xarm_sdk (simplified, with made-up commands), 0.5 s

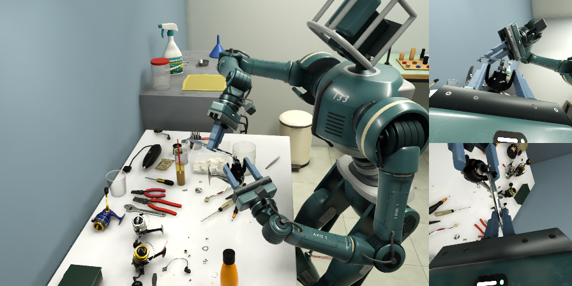R 477 -2 1040, 50 43 -75, 58 48 66, 10. L 424 71 1009, 25 -87 43, -97 -24 9, 56. Base. Camera 691 967 1609, -19 -85 -49, -97 23 -2
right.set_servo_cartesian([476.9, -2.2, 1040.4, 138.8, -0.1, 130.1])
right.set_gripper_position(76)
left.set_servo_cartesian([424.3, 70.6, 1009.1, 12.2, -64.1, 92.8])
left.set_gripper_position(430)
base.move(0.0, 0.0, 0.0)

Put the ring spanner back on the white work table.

right.set_servo_cartesian([477.4, -2.9, 1054.8, 138.8, -0.1, 130.6])
right.set_gripper_position(70)
left.set_servo_cartesian([424.4, 70.9, 1009.9, 12.2, -64.1, 92.3])
left.set_gripper_position(358)
base.move(0.1, 0.0, 0.0)
